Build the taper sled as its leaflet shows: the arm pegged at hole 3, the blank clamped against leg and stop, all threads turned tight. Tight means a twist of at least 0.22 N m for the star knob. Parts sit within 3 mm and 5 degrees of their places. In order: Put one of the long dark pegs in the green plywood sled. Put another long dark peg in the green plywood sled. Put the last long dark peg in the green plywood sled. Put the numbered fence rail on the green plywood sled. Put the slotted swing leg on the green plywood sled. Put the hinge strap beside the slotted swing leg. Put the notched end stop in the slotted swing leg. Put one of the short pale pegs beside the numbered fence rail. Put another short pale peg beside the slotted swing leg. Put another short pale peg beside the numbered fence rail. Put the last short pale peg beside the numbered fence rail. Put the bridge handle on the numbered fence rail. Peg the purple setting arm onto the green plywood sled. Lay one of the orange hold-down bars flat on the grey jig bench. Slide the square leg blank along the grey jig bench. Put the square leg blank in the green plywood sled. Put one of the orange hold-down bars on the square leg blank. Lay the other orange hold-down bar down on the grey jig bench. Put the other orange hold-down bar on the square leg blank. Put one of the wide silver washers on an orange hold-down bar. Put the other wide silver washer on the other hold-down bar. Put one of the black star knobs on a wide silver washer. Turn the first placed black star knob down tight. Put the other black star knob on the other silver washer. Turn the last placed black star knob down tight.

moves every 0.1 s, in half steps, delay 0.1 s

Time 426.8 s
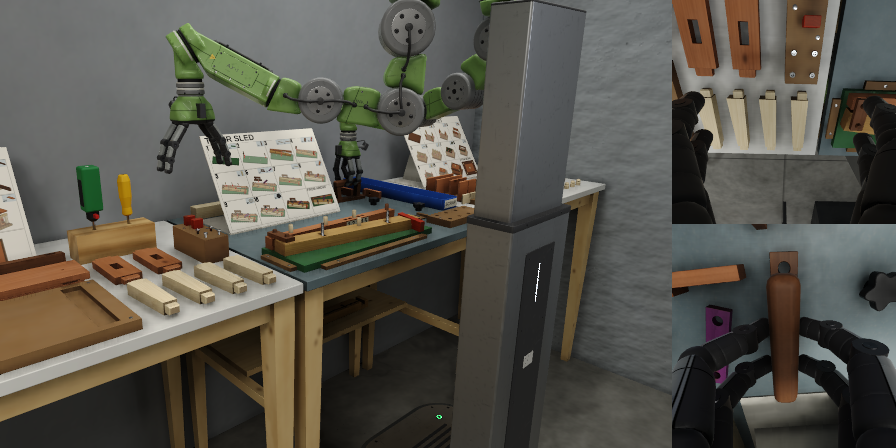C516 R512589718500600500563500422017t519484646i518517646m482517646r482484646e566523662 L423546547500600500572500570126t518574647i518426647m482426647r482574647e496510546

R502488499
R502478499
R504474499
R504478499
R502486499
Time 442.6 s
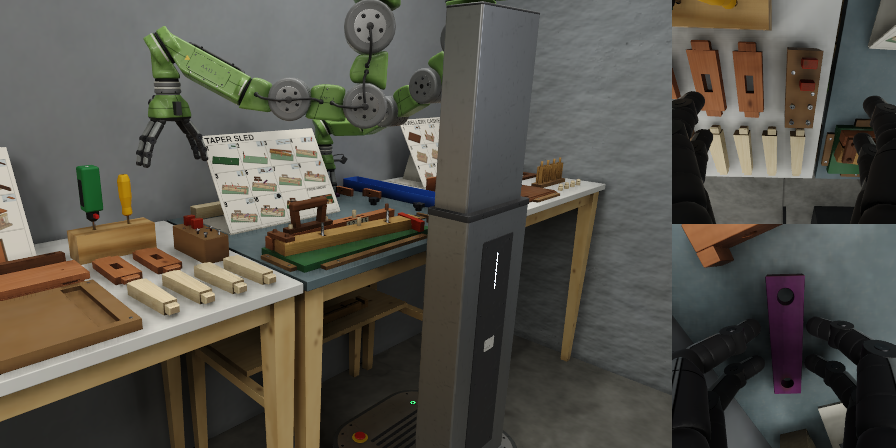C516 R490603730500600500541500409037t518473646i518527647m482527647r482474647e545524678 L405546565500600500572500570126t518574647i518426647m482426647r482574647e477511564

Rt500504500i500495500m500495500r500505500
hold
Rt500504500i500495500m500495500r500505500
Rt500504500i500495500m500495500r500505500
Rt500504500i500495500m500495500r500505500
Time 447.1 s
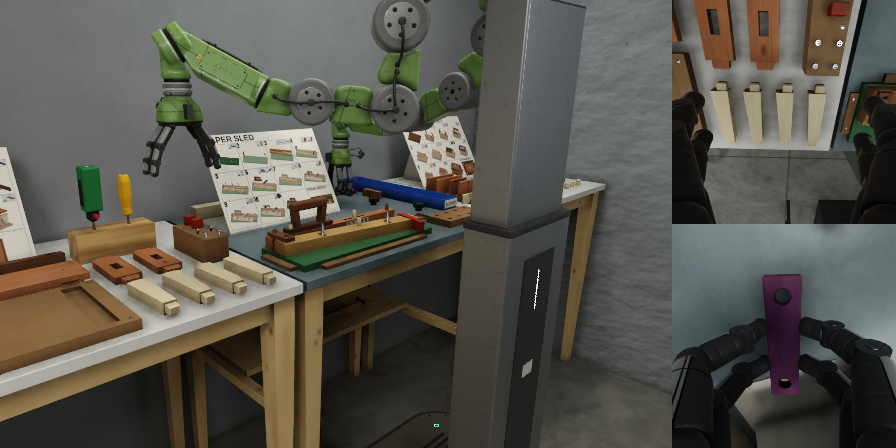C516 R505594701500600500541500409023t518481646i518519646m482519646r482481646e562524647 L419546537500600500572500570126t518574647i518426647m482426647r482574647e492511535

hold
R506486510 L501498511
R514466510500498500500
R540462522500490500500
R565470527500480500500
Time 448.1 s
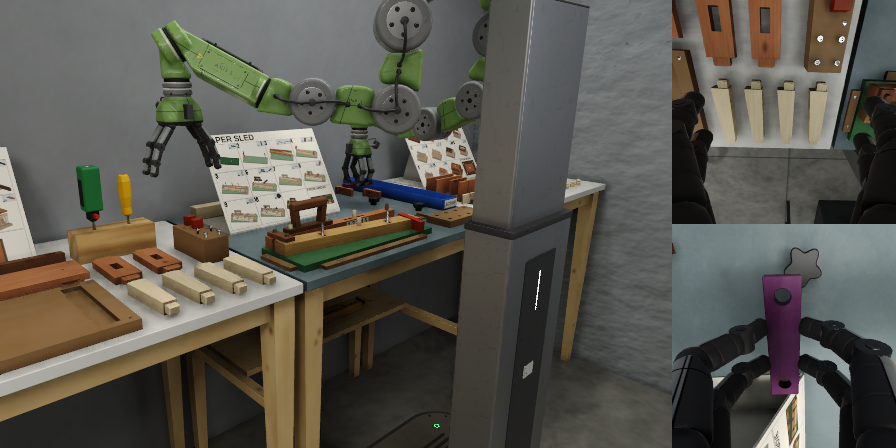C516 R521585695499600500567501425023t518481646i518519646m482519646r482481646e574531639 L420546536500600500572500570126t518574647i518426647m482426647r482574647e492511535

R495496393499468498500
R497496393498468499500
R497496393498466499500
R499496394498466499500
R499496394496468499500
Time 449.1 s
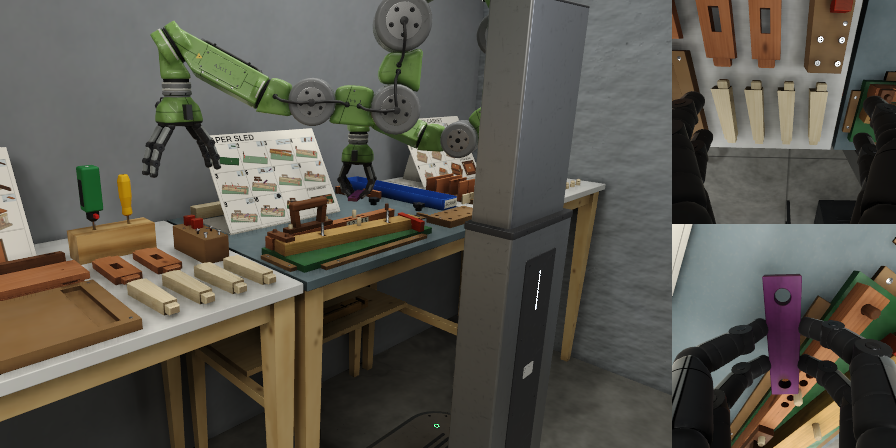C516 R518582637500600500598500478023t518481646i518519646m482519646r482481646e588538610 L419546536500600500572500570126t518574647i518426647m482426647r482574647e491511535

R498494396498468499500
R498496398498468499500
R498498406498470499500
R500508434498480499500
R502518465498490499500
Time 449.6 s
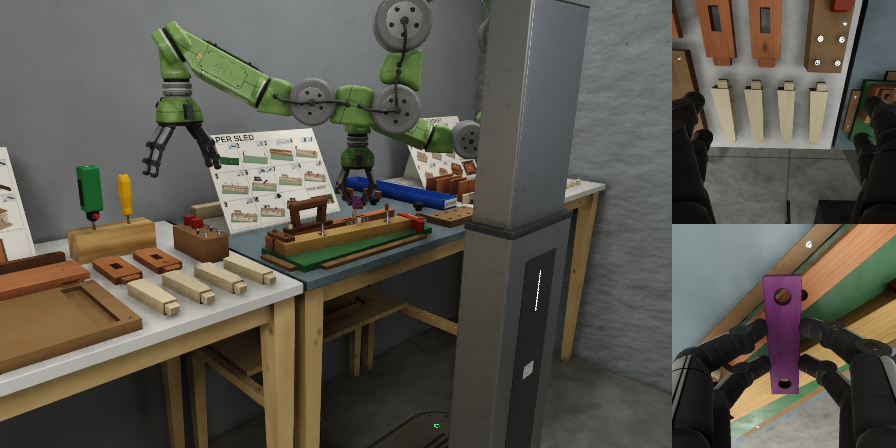C516 R517581610500600500600500508023t518481646i518519646m482519646r482481646e591537604 L420546536500600500572500570126t518574647i518426647m482426647r482574647e492511535

R500514485
hold
R504500499
R504500499t500513494i500482493r500519493
R504500499499498502500
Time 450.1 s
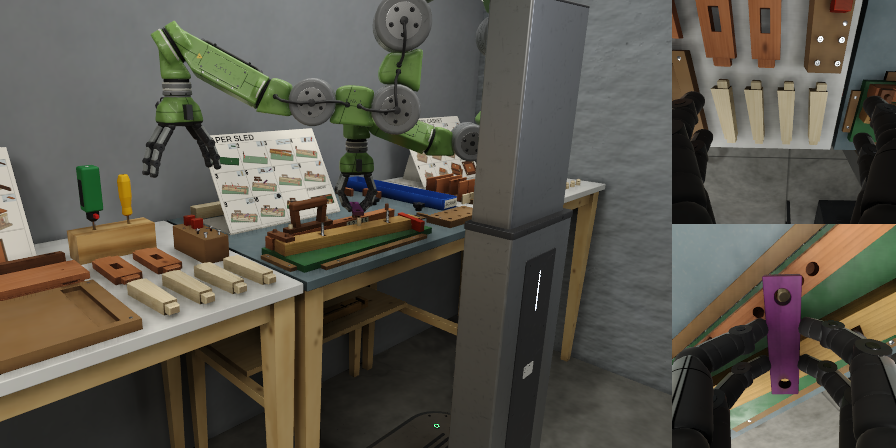C516 R517584605501600500599499512023t518481646i518519646m482519646r482481646e592539603 L419546536500600500572500570126t518574647i518426647m482426647r482574647e492511535

R505502497
R505506495499498502500
R505508495499498502500
R505508497
R502510499
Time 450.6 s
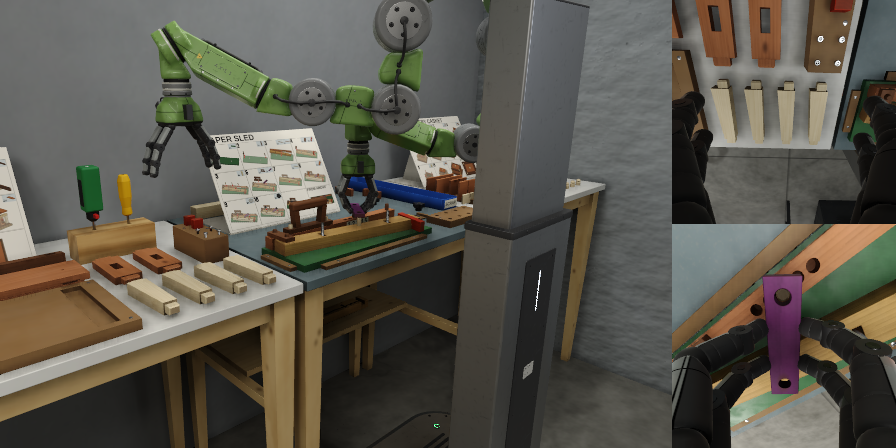C516 R517585604500600499599500514023t518481646i518519646m482519646r482481646e593540603 L419546536500600500572500570126t518574647i518426647m482426647r482574647e492511535

R502510499
R502510499
R502510501
R504510501
R504510501
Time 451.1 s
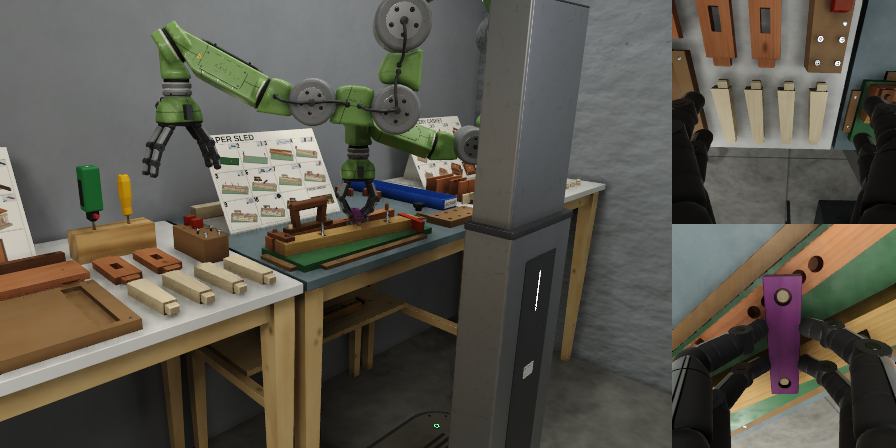C516 R517588604500600499599500514023t518481646i518519646m482519646r482481646e593541603 L419546536500600500572500570126t518574647i518426647m482426647r482574647e492511535

R502510501
R502510501
R502508499
R502504499
hold
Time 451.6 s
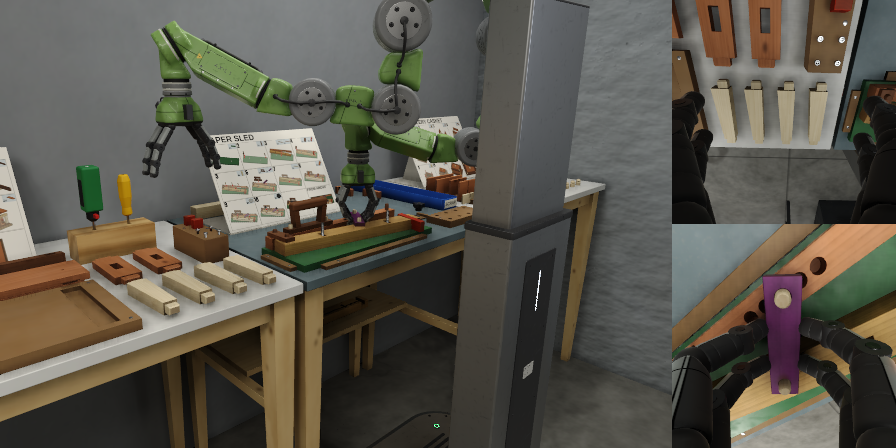C516 R517591604500600499599500514023t518481646i518519646m482519646r482481646e594542603 L419546536500600500572500570126t518574647i518426647m482426647r482574647e492511535

hold
Rt500507498i500490497m500490497r500510497
R504498501t500501500i500499500m500499500r500501500
Rt500499500i500501500m500501500r500499500
Rt500499500i500502500m500502500r500499500
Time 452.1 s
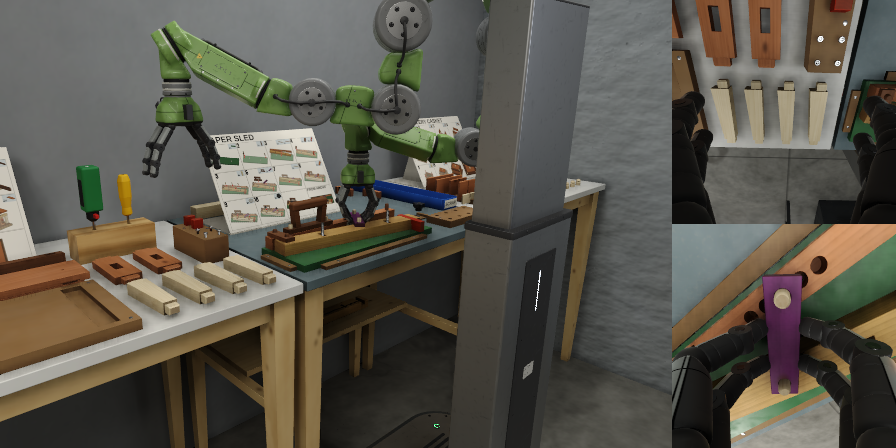C516 R517591604500600499599500514023t518480646i518520646m482519646r482480646e594542603 L419546536500600500572500570126t518574647i518426647m482426647r482574647e492511535

Rt500498500i500502500m500502500r500498500
R502496499t500498500i500502500m500503500r500498500
R502478499t500496500i500503500m500504500r500497500
R502458501t500498500i500504500m500504500r500496500
R502452501t500498500
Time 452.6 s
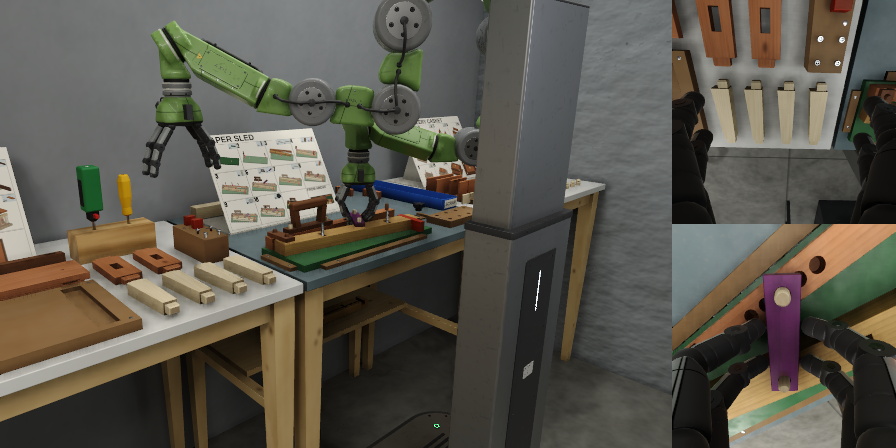C516 R517589604500600499599501514031t518476646i518523647m482523647r482477647e594541603 L419546536500600500572500570126t518574647i518426647m482426647r482574647e492511535

R504458501t500499500
R502474499
R502492499t500499500
hold
hold
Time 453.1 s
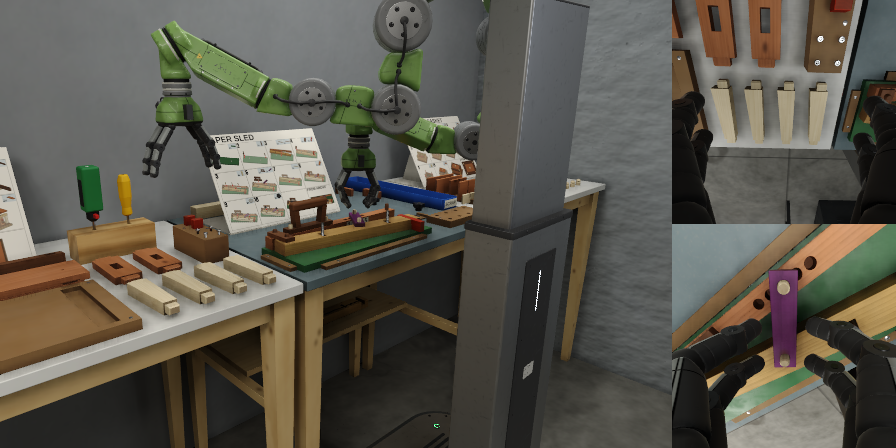C516 R517581604499600499599501514036t518474646i518526647m482526647r482474647e593538603 L419546536500600500572500570126t518574647i518426647m482426647r482574647e492511535

hold
hold
hold
R502500501
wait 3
B503499500
B512494500
B523488500
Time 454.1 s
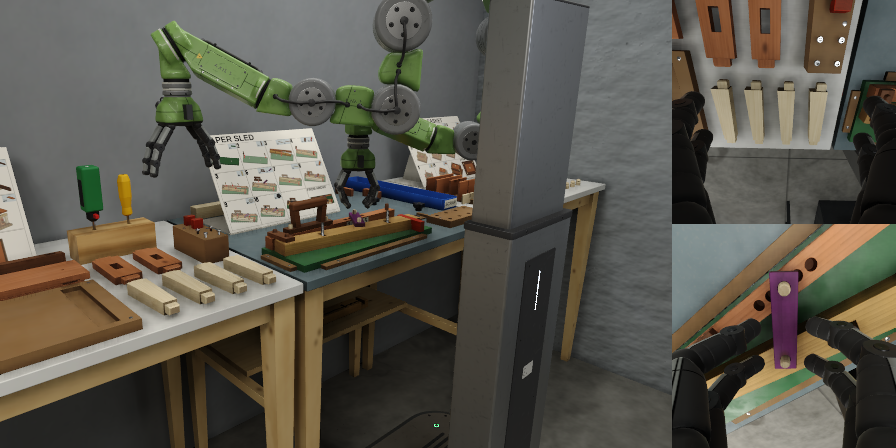C516 R517581604500600499599501514036t518474646i518526647m482526647r482474647e592538604 L419546536500600500572500570126t518574647i518426647m482426647r482574647e491511535

B534482500
B543478500
B547476500
B548476500
B544478500
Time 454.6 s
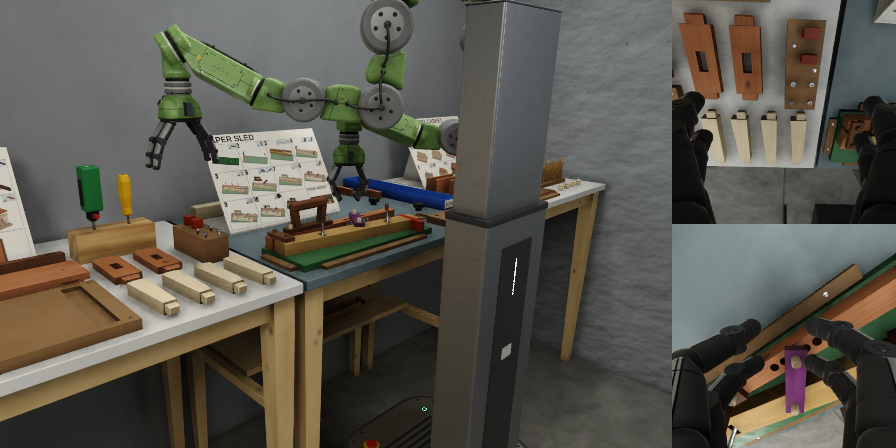C516 R511581625499600499599501514036t518474646i518526647m482526647r482474647e586538624 L413546557500600500572500570126t518574647i518426647m482426647r482574647e485511556

B537481500
B527486500
B515492500
hold
hold
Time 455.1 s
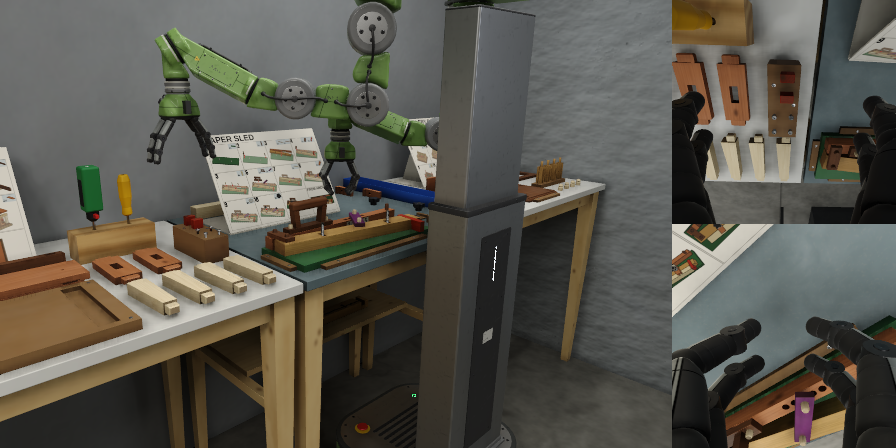C516 R505581645500600499599501514036t518474646i518526647m482526647r482474647e580538643 L407546577500600500572500570126t518574647i518426647m482426647r482574647e480511575

hold
hold
hold
hold
hold
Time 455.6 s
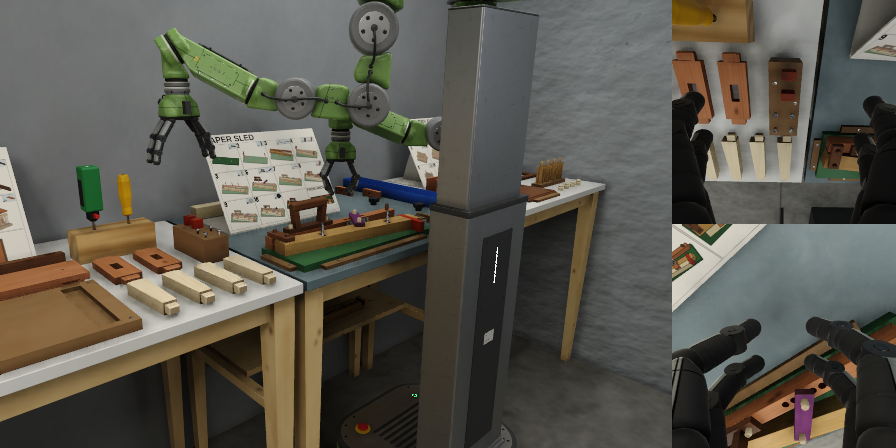C516 R505581644500600499599500514036t518474646i518526647m482526647r482474647e580538643 L407546576500600500572500570126t518574647i518426647m482426647r482574647e479511575

hold
hold
hold
R507500519499496502500t500504500i500495500m500495500r500505500
R512502545497492503500
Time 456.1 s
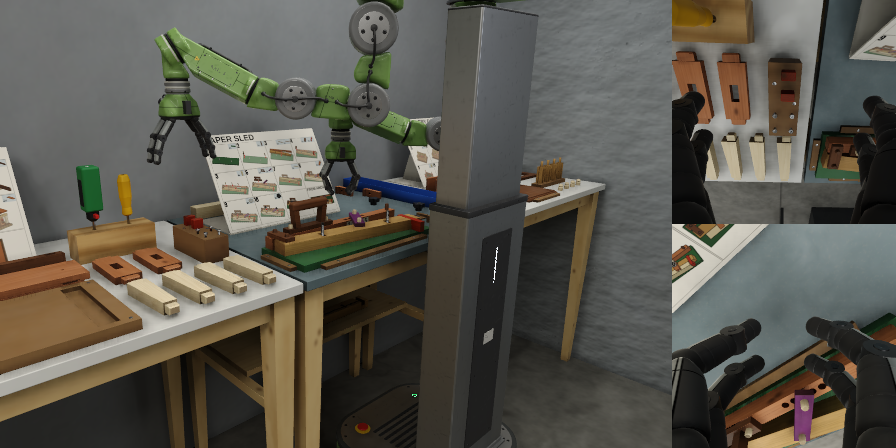C516 R505581644499600499599501514036t518474646i518526647m482526647r482474647e580538643 L407546575500600500572500570126t518574647i518426647m482426647r482574647e479511575

R519504572496488505500t500504500
R524504592496484505500t500503499i500495498m500494498r500506498
R527506601496482505500t500501500i500499500m500499500r500501500
R529506602498482508500t500503499i500494498m500494498r500506498
R529506602498482508500t500507498i500489497m500490497r500511497
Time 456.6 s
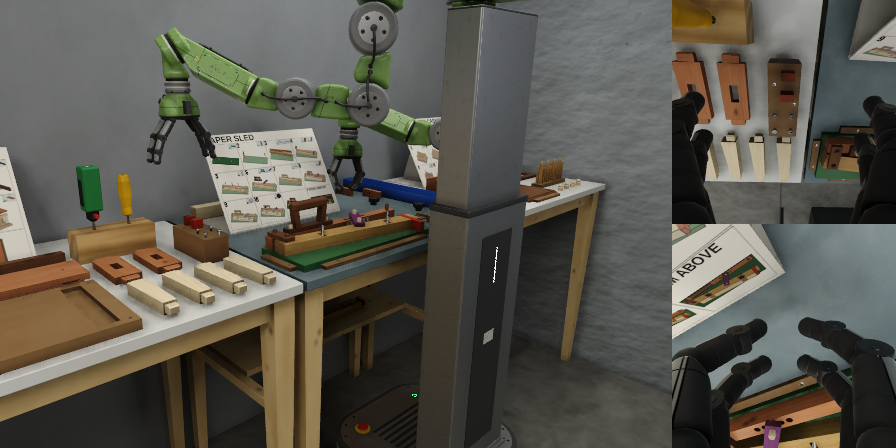C516 R510582664496600495596506526025t518479646i518520646m482519646r482480646e585538646 L407546576500600500572500570126t518574647i518426647m482426647r482574647e479511575

R526506605498482508500t500500501i500501501m500502501r500498501
R520506605498480508500i500505502
R516506604498480506500m500507502r500493502
R511508607498482506500
R505508607500482508500t500499500
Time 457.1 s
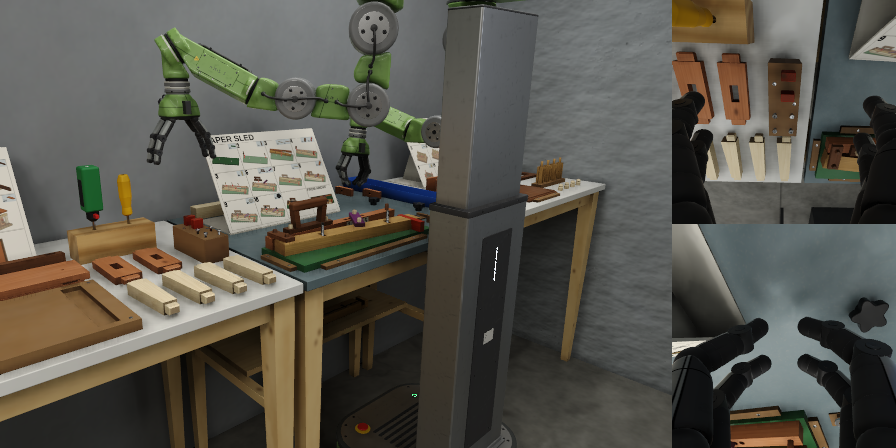C516 R515584692490599490589513543024t518480647i518519646m482520647r482480647e582537653 L407546576500600500572500570126t518574647i518426647m482426647r482574647e479511575

R495508605500482508500
R489510605500482508500
R487510604500482508500
R485510604499482510500
R484510601499482510500
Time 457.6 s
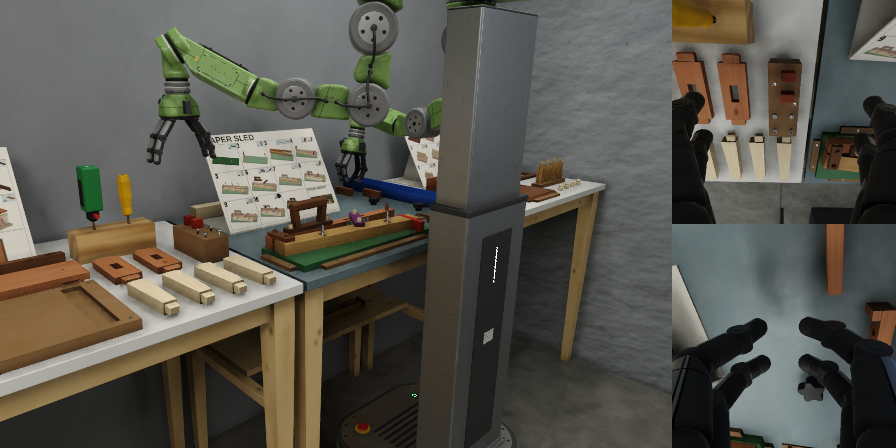C516 R513588725485598484578522559026t518479647i518520647m482521647r482479647e572532672 L407546576500600500572500570126t518574647i518426647m482426647r482574647e479511575

R486510594502484509500
R492516566502490507500
R495520532
R499514510
R500504500502500501500
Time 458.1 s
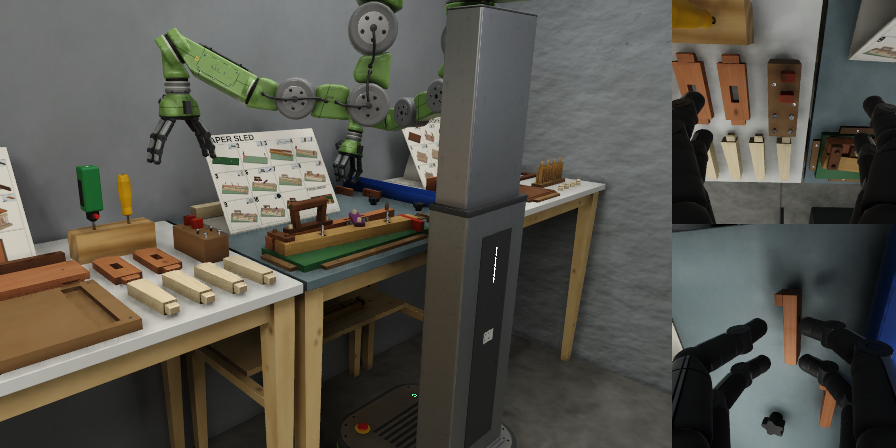C516 R510593743481596482571526566026t518479647i518520647m482521647r482479647e565525689 L407546576500600500572500570126t518574647i518426647m482426647r482574647e480511575

hold
hold
hold
hold
R501516498
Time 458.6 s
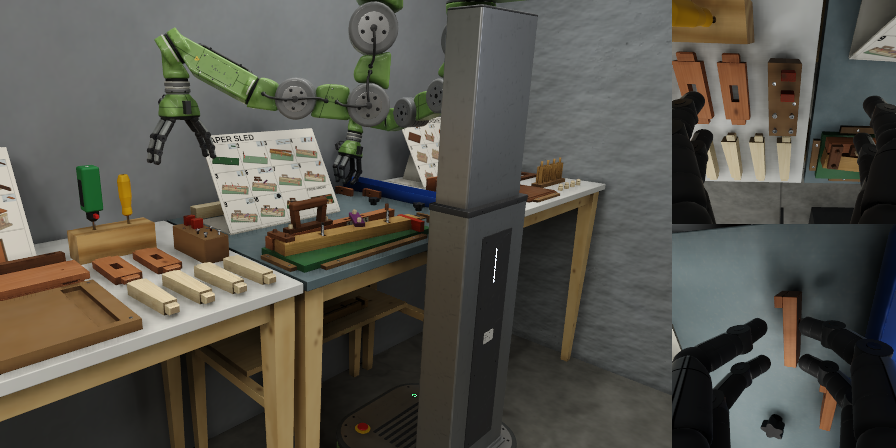C516 R510593743481597482570526566026t518479647i518520647m482521647r482479647e564525690 L407546576500600500572500570126t518574647i518426647m482426647r482574647e480511575

R501530498
R501532498
R502526501
R502516499
hold
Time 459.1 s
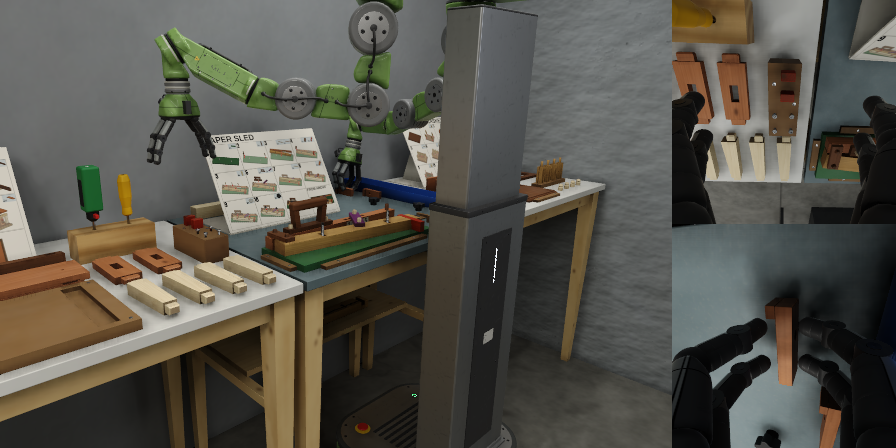C516 R509600743481597482570526566026t518479647i518520647m482521647r482479647e564527690 L407546576500600500572500570126t518574647i518426647m482426647r482574647e480511575

hold
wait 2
Rt500503500i500497500m500497500r500503500
Rt500505500i500495500m500495500r500505500
Rt500505500i500495500r500505500
Rt500505500i500495500m500495500r500505500
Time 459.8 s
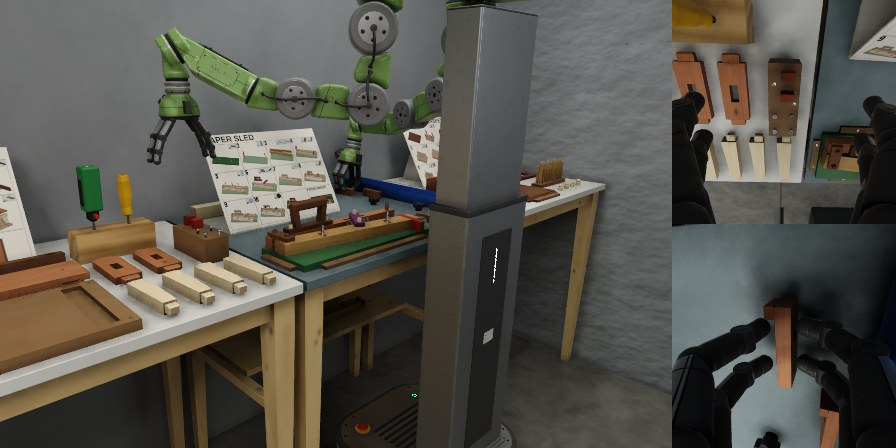C516 R509600743481597482570526566019t518483647i518517647m482518647r482482647e564527690 L407546576500600500572500570126t518574647i518426647m482426647r482574647e480511575

Rt500505500i500495500m500495500r500505500
Rt500505500i500495500m500495500r500505500
Rt500501500i500499500m500499500r500501500
Rt500505498i500492497m500493497r500507497
Rt500509496i500486494m500487494r500513494
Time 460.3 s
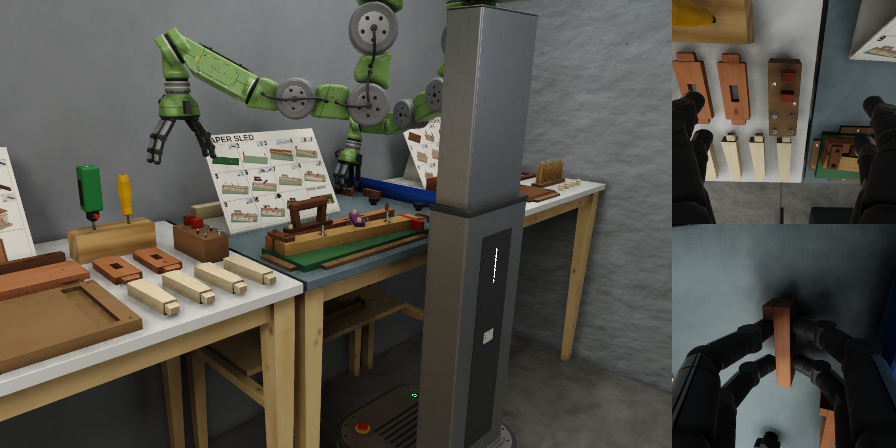C516 R510600743481597482570526566012t518486647i518515647m482515647r482486647e564527690 L407546576500600500572500570126t518574647i518426647m482426647r482574647e480511575

Rt500512494i500482491m500483492r500517492
Ri500483492
hold
Rt500510496r500515494
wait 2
R502480499
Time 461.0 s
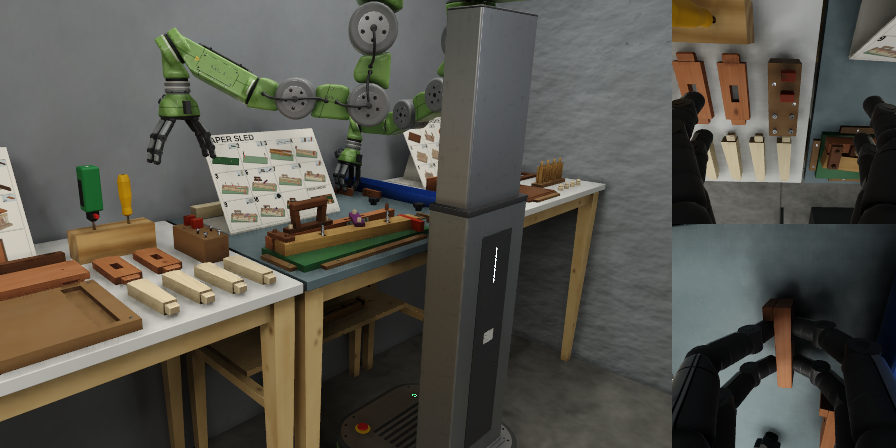C516 R510600743481597482570526566009t518488646i518513646m482513646r482488646e564527690 L407546576500600500572500570126t518574647i518426647m482426647r482574647e480511575

R502462499502502501500
R507448491501506496500
R510444478498510491500
R514454465498518485500
R519470454498526479500
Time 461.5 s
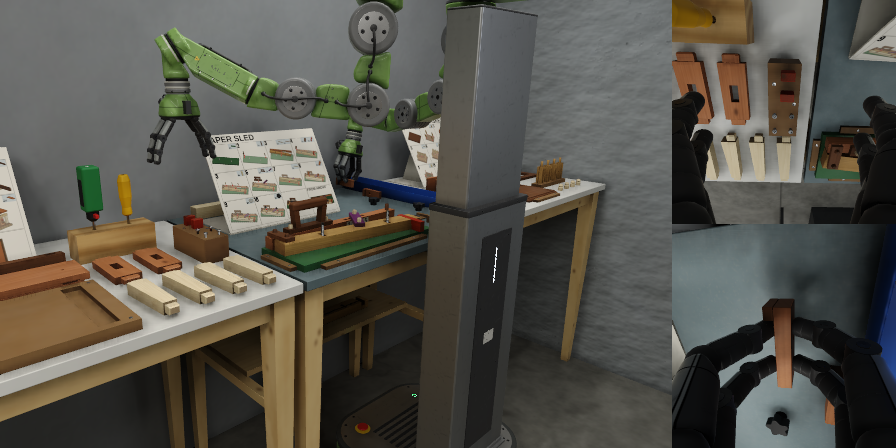C516 R510592741482597484573524564009t518488646i518513646m482513646r482488646e565526687 L407546576500600500572500570126t518574647i518426647m482426647r482574647e480511575

R522484446496528476500
R522494446494528476500
R522500446495530474500
R522500446497530474500
R522500446497530474500
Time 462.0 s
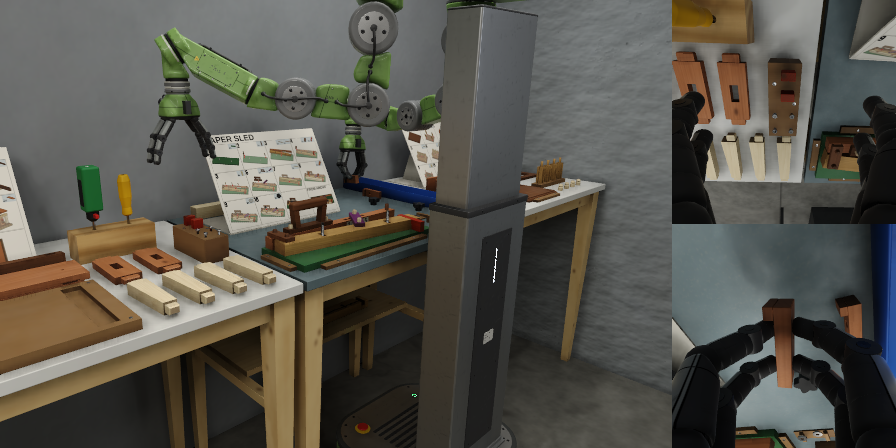C516 R516586727499599484591507541009t518488646i518513646m482513646r482488646e566527678 L407546576500600500572500570126t518574647i518426647m482426647r482574647e479511575

R522500446497530474500
R522500446497530474500
R524502446494530476500
R524502446494530476500
R523500448497530474500
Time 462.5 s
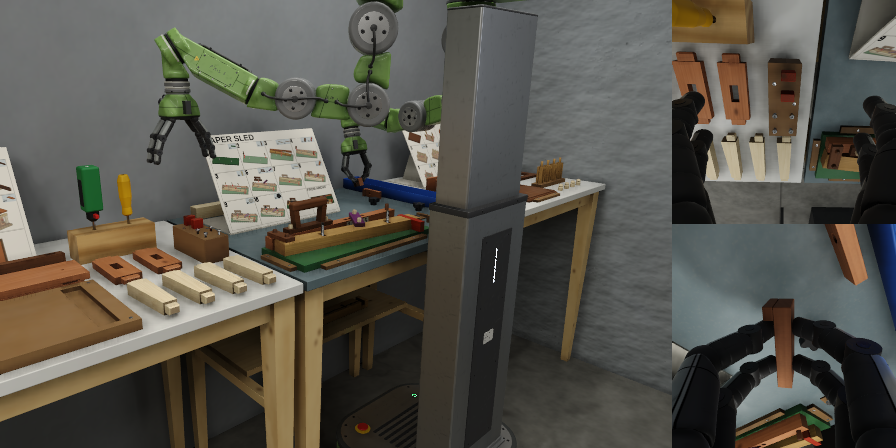C516 R522586712516596479598486513009t518488646i518513646m482513646r482488646e567527671 L407546576500600500572500570126t518574647i518426647m482426647r482574647e479511575

R524500446497530474500
R524500446497530474500
R524502446497530474500
R524502446494530476500
R524500446494528476500
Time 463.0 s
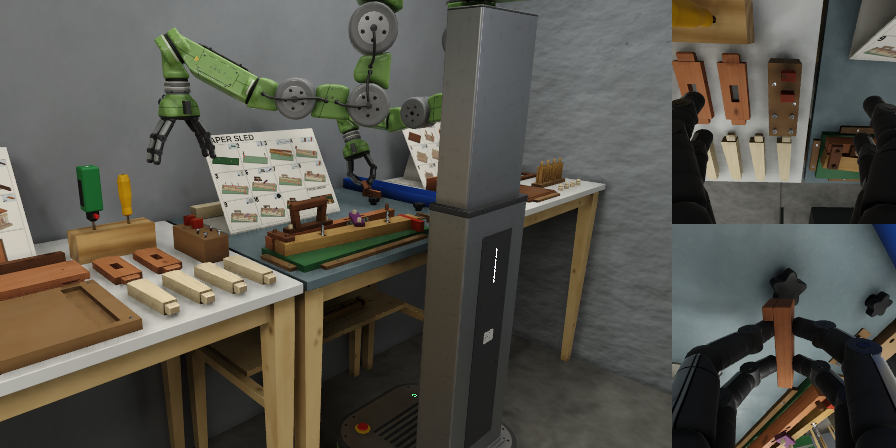C516 R528586697531590471592464486009t518488646i518513646m482513646r482488646e568524666 L407546576500600500572500570126t518574647i518426647m482426647r482574647e479511575

R523500448497528474500
R523500448496530476500
R525500447496530476500
R525500449496530476500
R523504448496530476500
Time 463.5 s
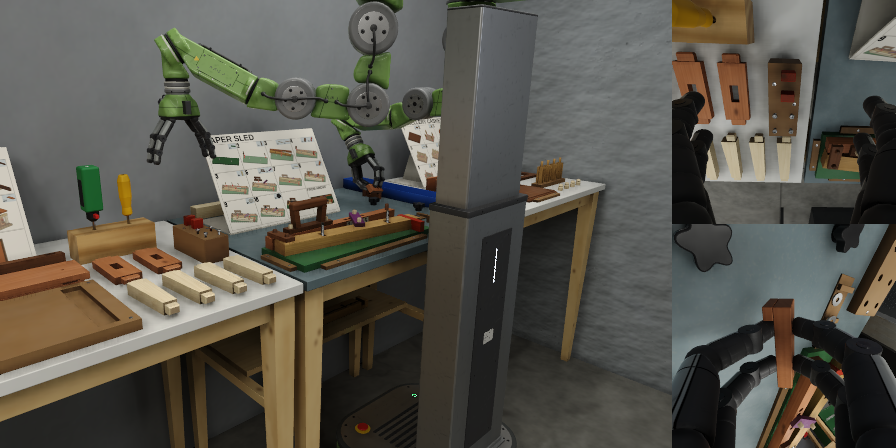C516 R533586684540582459577446466009t518488646i518513646m482513646r482488646e568517663 L407546576500600500572500570126t518574647i518426647m482426647r482574647e479511575

R523512448496530476500r500514495
R525522449498528477500
R521538456498526479500
R518552466497522482500
R512552479496512491500
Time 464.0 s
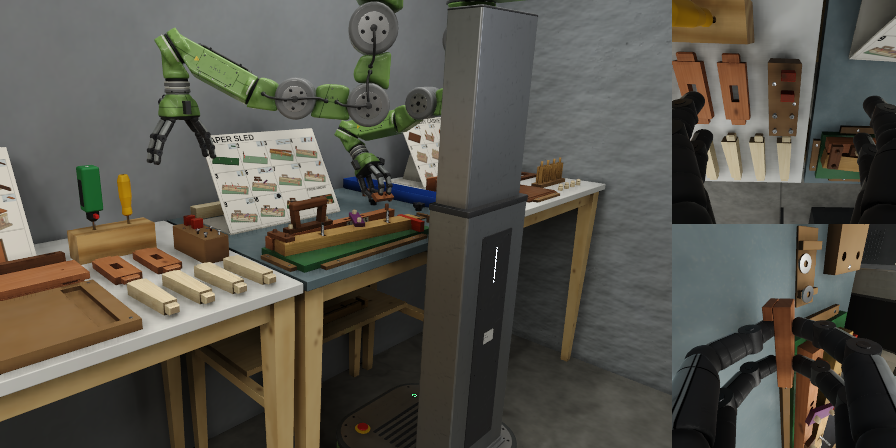C516 R540591668544571445548429448009t518488646i518513646m482513646r482488646e570518661 L407546576500600500572500570126t518574647i518426647m482426647r482574647e479511575

R507544491499504498500
R502524499
hold
hold
hold
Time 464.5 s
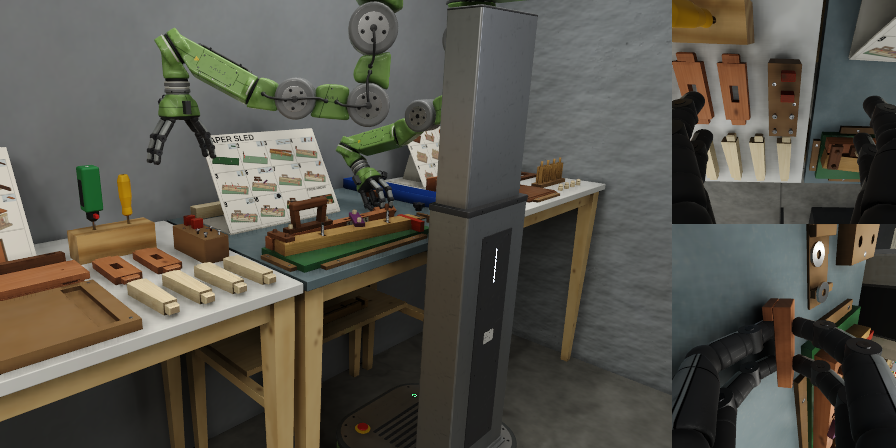C516 R541600665545568441541426447009t518488646i518513646m482513646r482488646e570526661 L407546576500600500572500570126t518574647i518426647m482426647r482574647e479511575

R502500501t500505498i500491497m500492497r500507498
R499500502t500499500i500499500m500499500r500501500
R498498506i500501500m500501500r500499500
R498496506t500499500i500502500m500502500r500499500
R498494506t500498500r500498500
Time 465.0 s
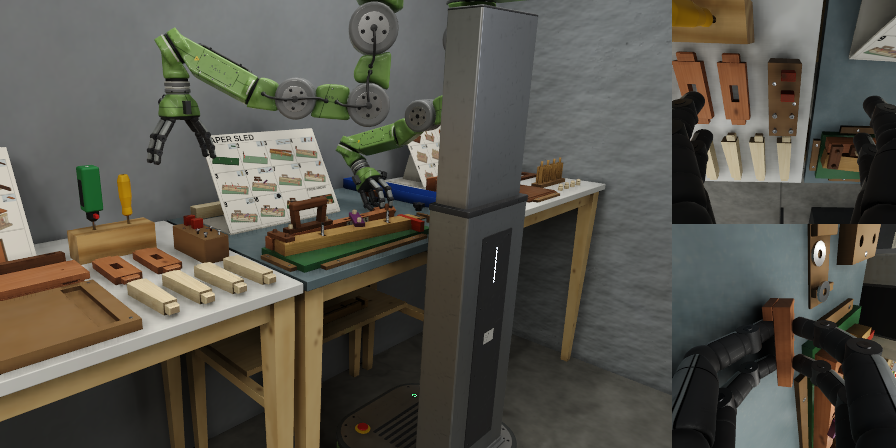C516 R540600666544568441542427446012t518486646i518514647m482514647r482487647e570526661 L407546576500600500572500570126t518574647i518426647m482426647r482574647e479511575

R498494508t500497500i500502500m500502500r500497500
R498494508t500492500i500508500m500508500r500491500
R498492508t500487500i500513500m500514500r500486500
R492484514t500486500i500514500m500514500r500486500
R487474525501502502500t500491500
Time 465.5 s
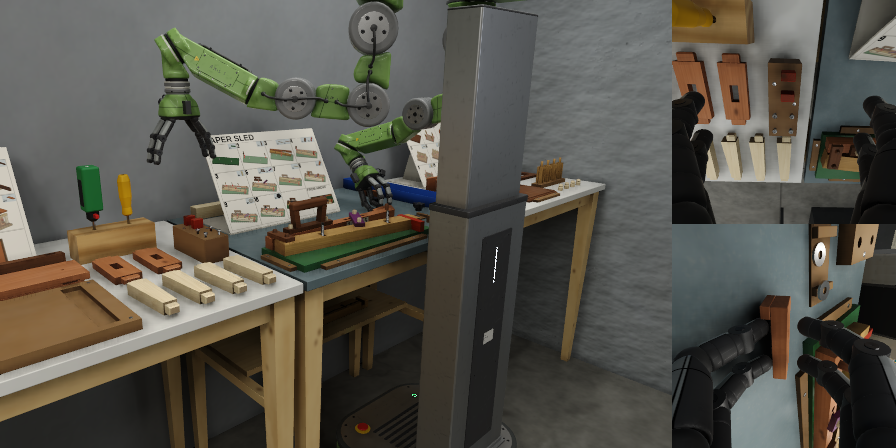C516 R539598668544568441542427447028t518478646i518522647m482522647r482478647e568524663 L407546576500600500572500570126t518574647i518426647m482426647r482574647e479511575

R475466543506502510500
R465462559510500517500
R458462567511500520500
R458464569512500522500
R454464568512500524500
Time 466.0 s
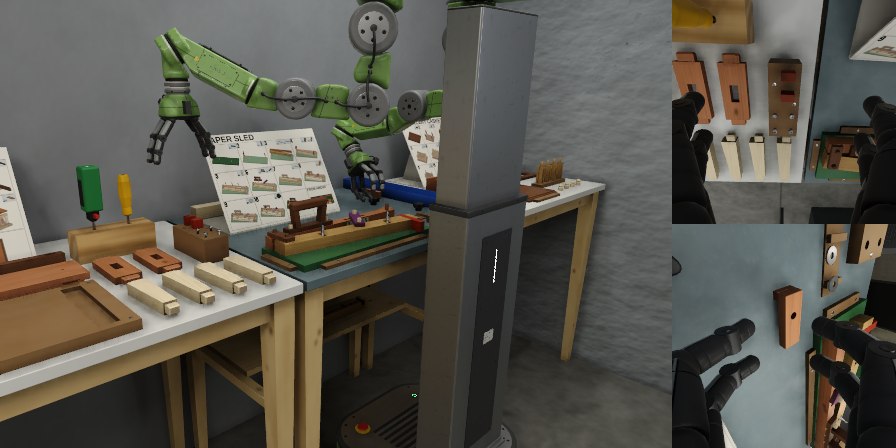C516 R530590681536575445549435442046t518469647i518531647m482531647r482469647e565519668 L407546576500600500572500570126t518574647i518426647m482426647r482574647e479511575

R450466565512502524500
R447468562514502525500
R446470558516500525500
R441470554515500527500e484494520
R438470549513502527500e484490520
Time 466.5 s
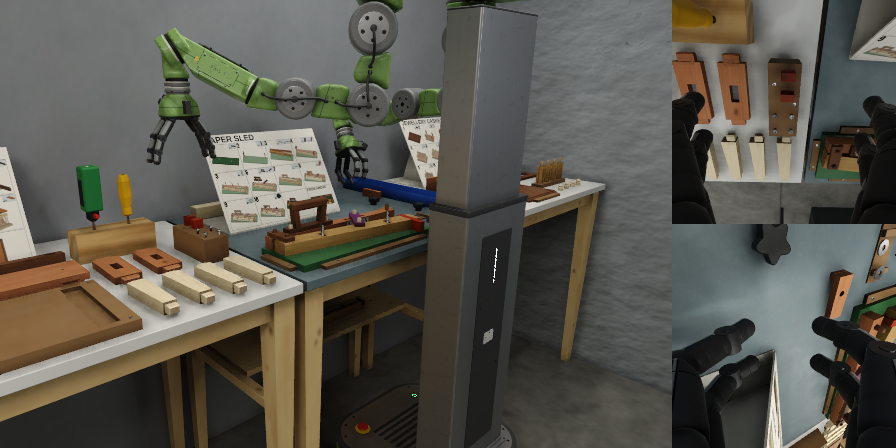C516 R515581699517588455561455435047t518469647i518531647m482531647r482469647e561518675 L407546576500600500572500570126t518574647i518426647m482426647r482574647e479511575

R435472546513502527500
R434474542515502527500
R431474537515502527500
R431478532513502527500
R430480526513502527500
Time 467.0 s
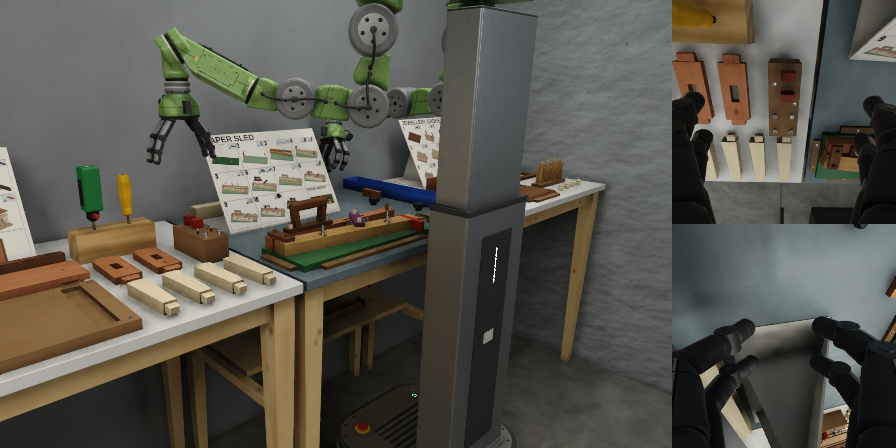C516 R496574712495594466568479430047t518469647i518531647m482532647r482469647e555518680 L407546576500600500572500570126t518574647i518426647m482426647r482574647e480511575

R431482522514502525500
R446486514511502520500
R464490509506502514500
R484496504504502507500
hold
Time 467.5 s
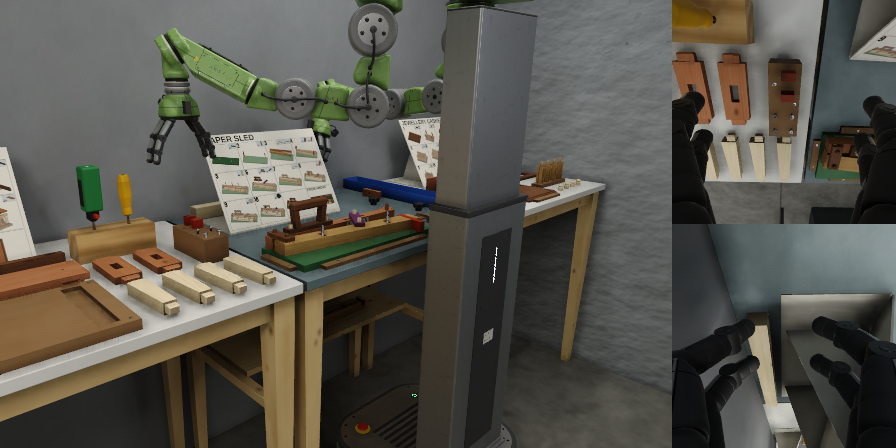C516 R479570717478594475570497429047t518469647i518531647m482532647r482469647e551519682 L407546576500600500572500570126t518574647i518426647m482426647r482574647e480511575

hold
R504500499499500502500
hold
hold
R502500499
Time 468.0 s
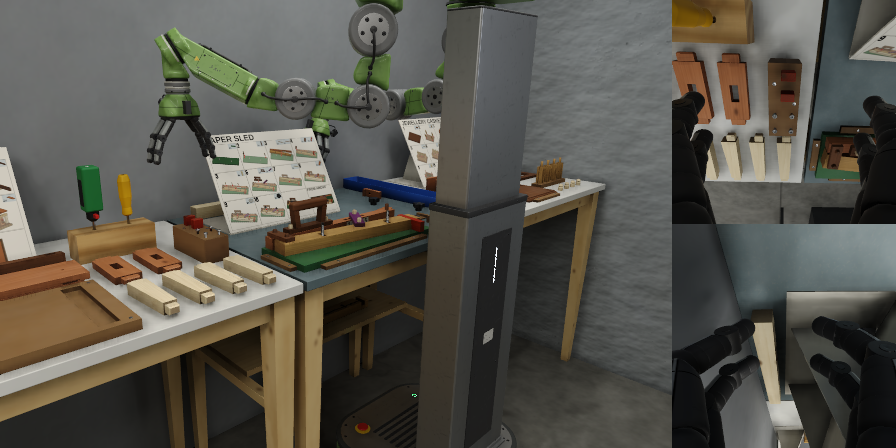C516 R478570718476594476570500428047t518469647i518531647m482532647r482469647e551519682 L407546576500600500572500570126t518574647i518426647m482426647r482574647e480511575

R502508499e498510501 L504506501
R504520499e498524501 L504520501
R504534499e499536502 L504536501e498536499
R502546501e498548501 L502546501e498548501
R502556501e498552501 L502554499e498556501
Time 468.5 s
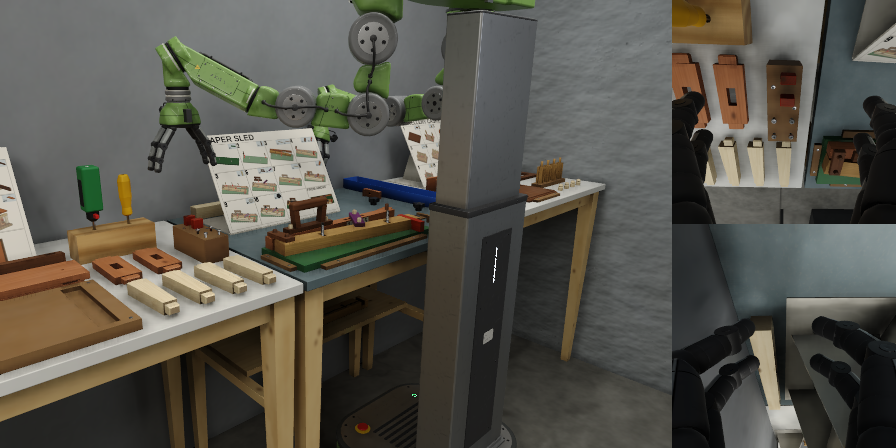C516 R478576718476594476569500428047t518469647i518531647m482532647r482469647e551524682 L407553576500600500572500570126t518574647i518426647m482426647r482574647e480515575

R502556501e498550501 L502556499e498556501
R504550499e500546500 L504548499e499550502
R504540499e500542500 L504540501e498542501
R504538499e498540501 L504536501e498540501
R502538499e498540501 L504538499e498540501
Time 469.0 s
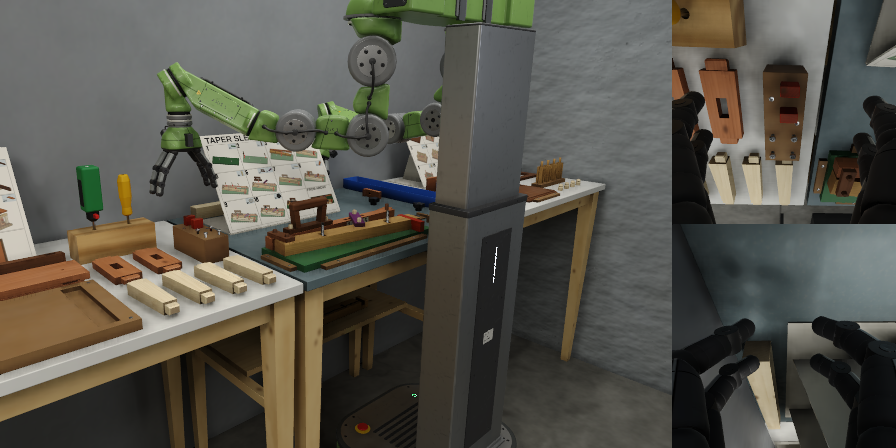C516 R478589718476594476570500428047t518469647i518531647m482532647r482469647e551538682 L407566576500600500572500570126t518574647i518426647m482426647r482574647e480530575

R502532501e498536501 L502532499e498536501
R502518501e498526501 L502518501e496524501
Le496510501
hold
L504498499
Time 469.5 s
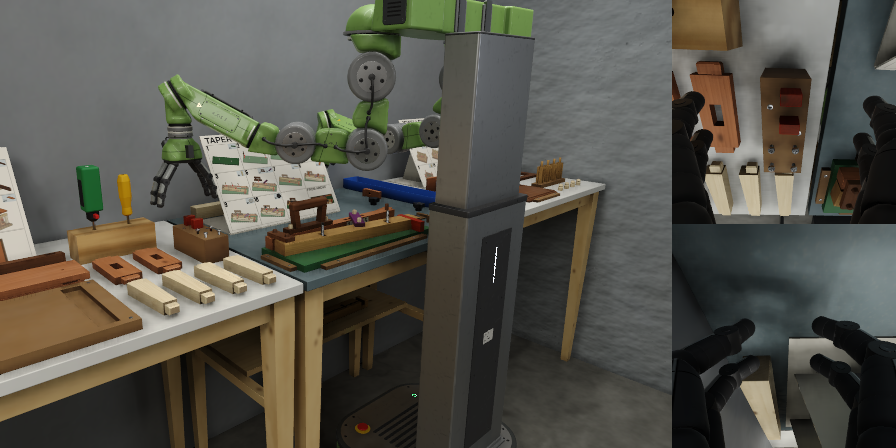C516 R478596718476594476569500428047t518469647i518531647m482532647r482469647e551546682 L407573576500600500572500570126t518574647i518426647m482426647r482574647e479537575

hold
hold
Rm500497501r500493501
hold
Rr500493501
Rm500497501r500493500
